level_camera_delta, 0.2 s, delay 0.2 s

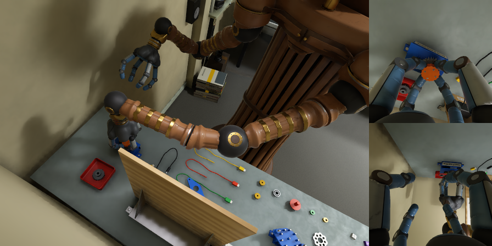R -170 755 729, -44 61 -66, 44 -49 -75, 100, tips 0 -60 179, 59 0 179, 0 60 179, -59 0 179. L -185 879 472, 0 100 1, 74 0 68, 34, tips 0 26 178, 26 -1 179, 0 -28 178, -27 -2 178. Base. Camera 965, 7 83 56, 100 -9 0

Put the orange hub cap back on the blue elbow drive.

R500500500500500500501t500500500i500500500m500500500r499500500 L499501499500589500485t500479489i461499473m500531482r539499473 B500500500
